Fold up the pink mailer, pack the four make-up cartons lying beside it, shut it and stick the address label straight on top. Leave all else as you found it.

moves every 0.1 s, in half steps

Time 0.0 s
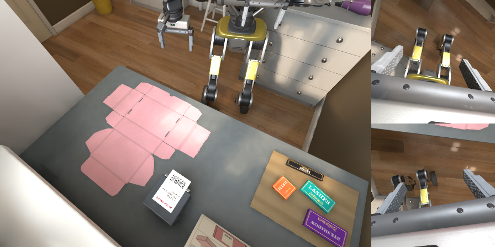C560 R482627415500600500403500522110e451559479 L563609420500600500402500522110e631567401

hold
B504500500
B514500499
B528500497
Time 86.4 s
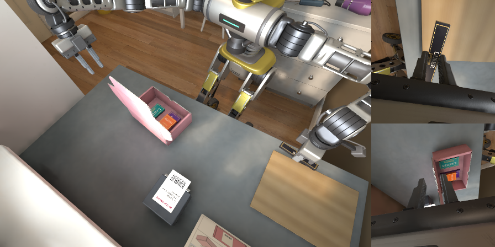C560 R414612371524596485565496576029e444585432 L582649305500600499430499429021e644607344

L390462550502544501500
L383484552500544500500
L380496553500544500500
L380500553502542501500e412464440
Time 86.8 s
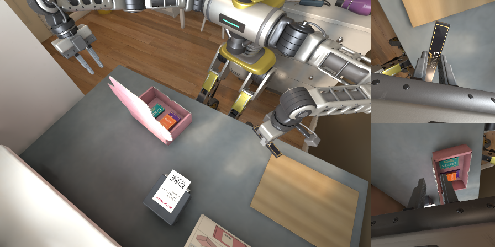C560 R414612371523596485565496576029e444585432 L557645316501600499410500456021e629600330

L379502551501542502500e401464445
L379502551499542502500e392464453
L379504553500542500500
L379502551499544502500
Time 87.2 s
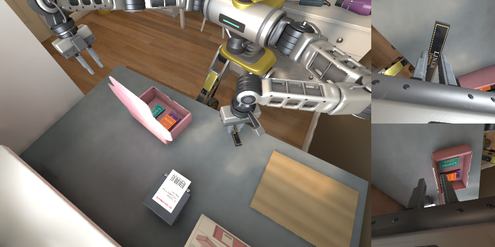C560 R414612371524596485565496576029e444585432 L530646328501600499401501487021e605593320

L381504551501544502500
L379502551501542502500
L377502552499542502500e372486508
L379502553499542502500e373488520
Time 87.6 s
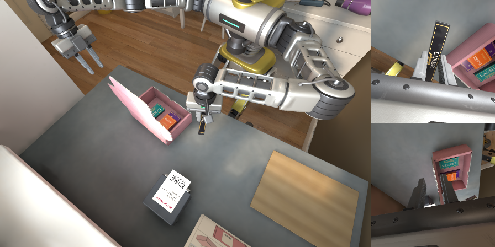C560 R414612371523596485565496576029e444585432 L504646340500600500402501520021e576590318

L379502551499542502500e376496531
L379502551499542502500
L377502550499542502500
L378504548499542502500
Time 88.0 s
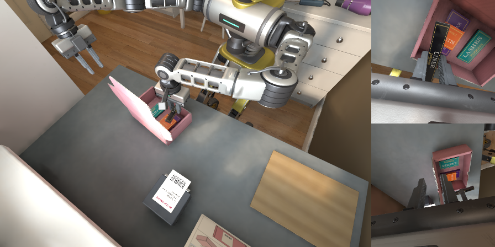C560 R414612371524596485565496576029e444585432 L481647350501600500411501546021e549590328

L381506551499540502500
L387510553499534502500
L407518546499520502500
L435522535
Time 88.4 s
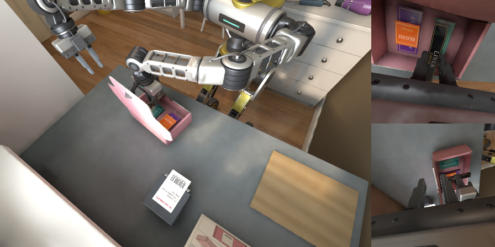C560 R414612371524596485565496576029e444585432 L456650363501600500425500567021e527594346

L467514516
hold
hold
hold
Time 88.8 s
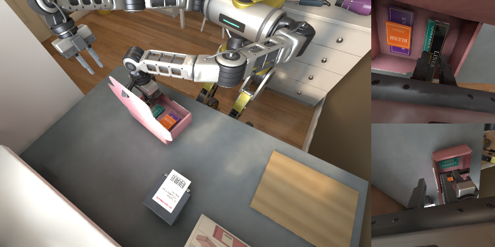C560 R414612371524596485565496576029e444585432 L453651364500600500425500566021e524595350

hold
hold
L499500498
hold
hold
L500500500
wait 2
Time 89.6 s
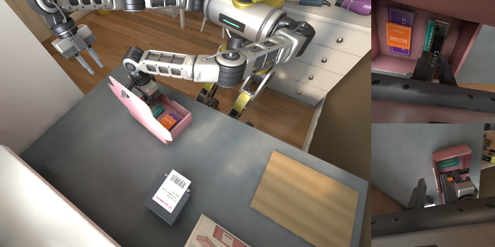C560 R414612371524596485565496576029e444585432 L453651364500600500425500566021e524595350

L500530500
L500560500
L501574498
L500570500
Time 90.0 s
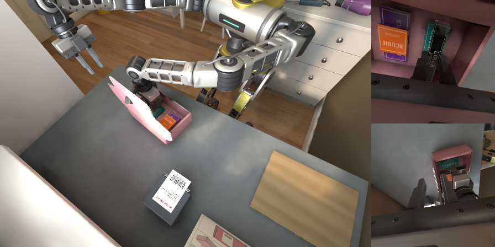C560 R414612371524596485565496576029e444585432 L453662364500600500425500566021e524601350

L500554500
L500534500500500500513
L500516500
hold
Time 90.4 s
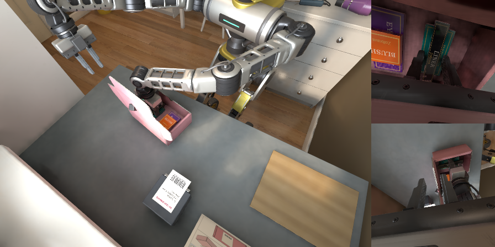C560 R414612371524596485565496576029e444585432 L453670364500600500425500566034e523605350

L500500500
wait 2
R502502499 L501470498
R504502499 L501436498
R505502497 L505410495
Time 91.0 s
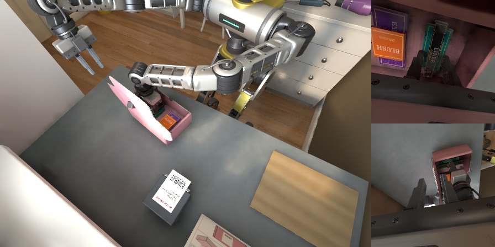C560 R414613371524596485565496576029e444585433 L453663363500600500425500566034e524602350

R507504498499502502500 L513398489500496500496
R507506496 L528406472505480503500
R507506496 L544422458510464509500
R510506494 L559440441516448510500e581468422
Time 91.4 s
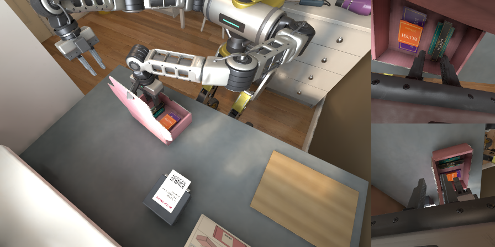C560 R416614370523596484566497575029e442586434 L459643358496600503416495555030e532592341

R509508496499500502500 L566454430520436509500e595478422
R507510496 L569460427523430508500
R505512495 L571462428525430507500
R505510497 L571460428528432505500
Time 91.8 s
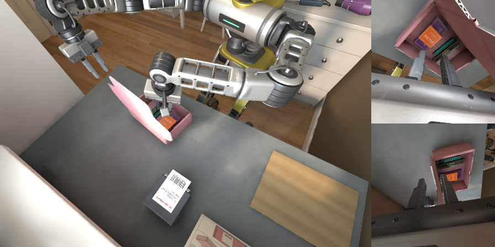C560 R417616369522596484566498575029e441588436 L474634342484598515402484505030e554588325

R504510499 L566460429530432504500
R502510499 L559462425533432500500
R501510498 L546464419535432499500
R502508499 L516474409538434498500
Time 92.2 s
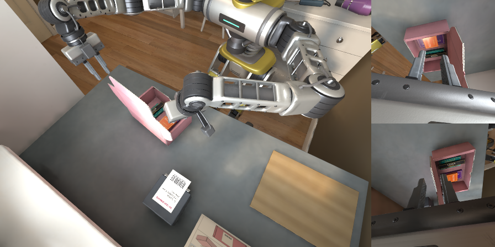C560 R418618369522596484566497575029e440590437 L487625325472592527413487452030e573590319

R502506499 L487486410536440495500
R500506500 L474508441526460496500
R500504500 L475526479513480497500
R500502500 L484522498
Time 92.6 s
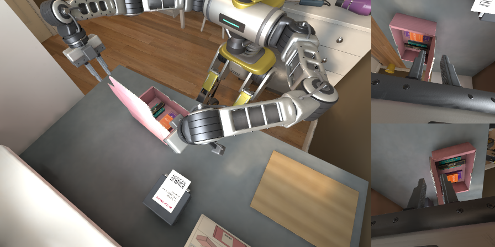C560 R418619369522596484566497575029e440591437 L483626312464586535433502426030e569593319

L494508500500498500500
hold
hold
hold
hold
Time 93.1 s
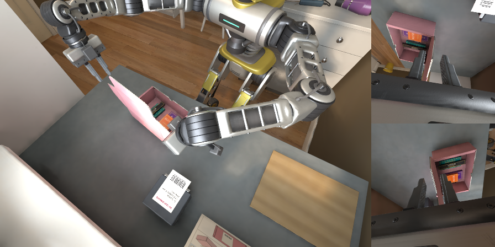C560 R418619369522596484566497575029e440591437 L482627312464586535434502425030e568593319

L501500502
hold
hold
hold
R503522497501500498500 L487520509501500498500
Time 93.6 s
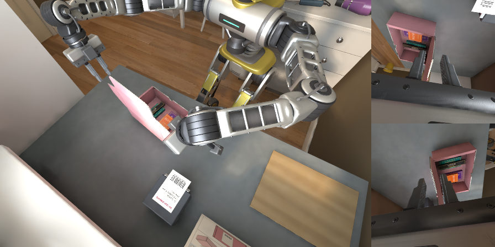C560 R418619369522596484566497575029e440591437 L483627313464586535434502425030e569593319

R506546491 L477542517
R508556492502500499500 L474552520502500499500
R510550492 L481546518e489512501
R510534494 L488530513e494506500
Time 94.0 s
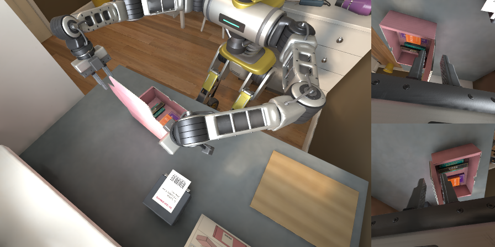C560 R420630367523596485566496575029e439596438 L478636317465586536434504425030e565597320

R505520497 L492516506
L497508503
R500504500
hold
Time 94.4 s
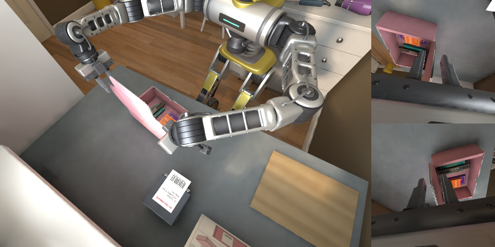C560 R421633367523596485566496575029e438598438 L477639318465586536434504425030e565597320

R500500500500500500471 L500498500500500500470
hold
hold
L500500500
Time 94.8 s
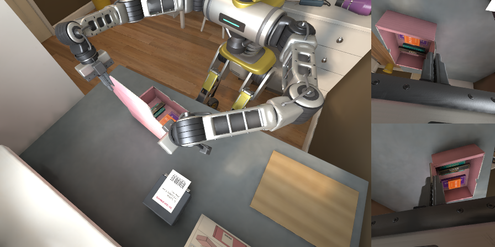C560 R421633367523596485566496575002e438598438 L477639318464586536434504425002e565597320

hold
hold
R507498506500528500500 L506500510501474498500
R515498512499556502500 L511498520499446498500
R523498514501570502500 L514498526499430498500e558464492
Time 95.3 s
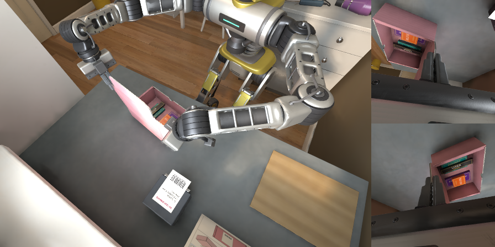C560 R422633368519596481580496560002e436599444 L478638319458587527450503413002e572596318

R524498510501574502500 L511500530499426496500
R527498507501576502500 L506500533499424496500
R528498503503578503500 L502498533499422496500
R529498499503578503500 L498500532499422496500
